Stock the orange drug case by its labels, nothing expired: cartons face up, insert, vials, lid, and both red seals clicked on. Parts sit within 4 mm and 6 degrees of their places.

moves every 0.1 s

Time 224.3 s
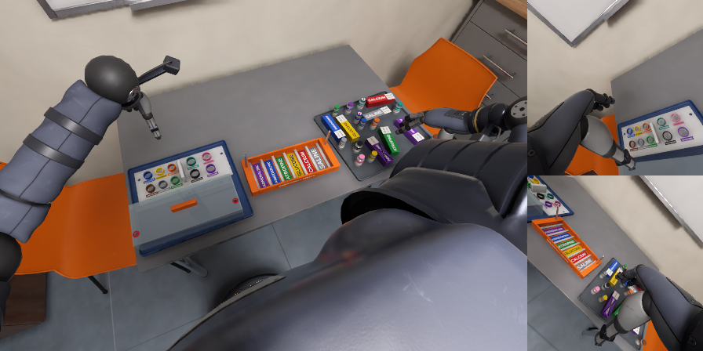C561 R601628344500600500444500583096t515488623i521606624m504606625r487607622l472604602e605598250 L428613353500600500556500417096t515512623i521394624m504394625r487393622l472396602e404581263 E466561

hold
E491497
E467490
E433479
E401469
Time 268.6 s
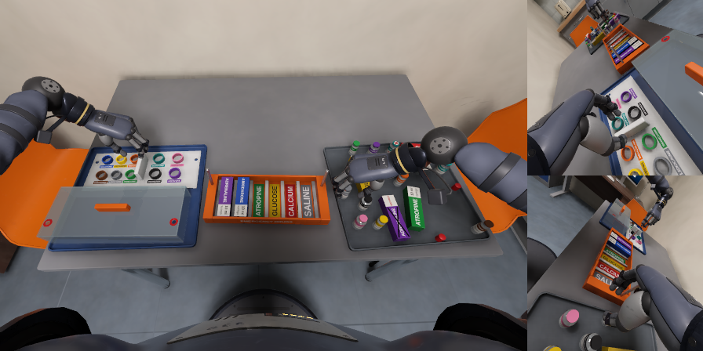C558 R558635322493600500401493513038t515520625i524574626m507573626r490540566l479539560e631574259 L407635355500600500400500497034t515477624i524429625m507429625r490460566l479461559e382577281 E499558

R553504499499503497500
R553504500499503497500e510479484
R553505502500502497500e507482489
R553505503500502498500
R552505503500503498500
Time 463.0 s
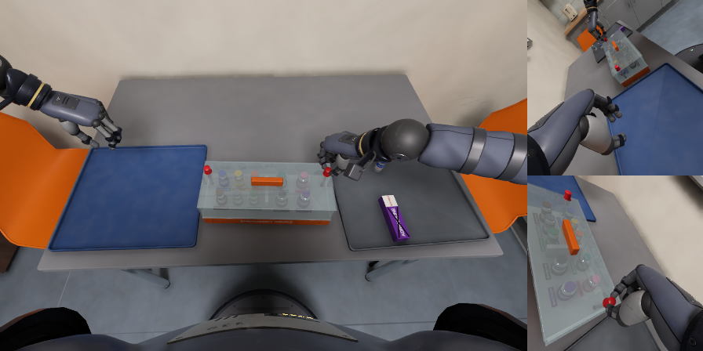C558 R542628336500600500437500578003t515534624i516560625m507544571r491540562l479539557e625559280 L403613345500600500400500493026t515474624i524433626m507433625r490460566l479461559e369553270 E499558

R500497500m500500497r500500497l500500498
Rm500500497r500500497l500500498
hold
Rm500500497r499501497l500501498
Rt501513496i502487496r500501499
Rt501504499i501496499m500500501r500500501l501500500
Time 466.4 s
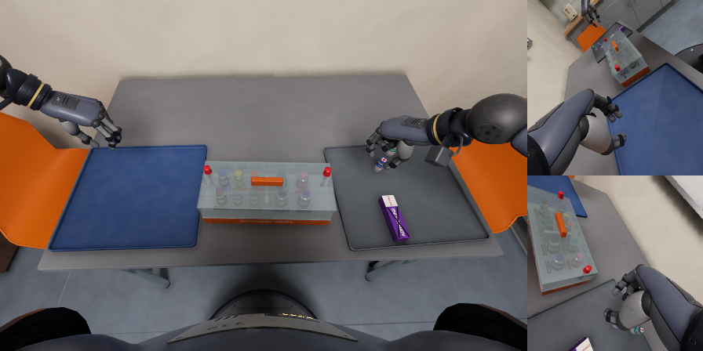C558 R567611332500600500437500578016t515526624i515569625m506544574r490540566l478539559e636550256 L403613345500600500400500493026t515474624i524433626m507433625r490460566l479461559e369553270 E499558

done
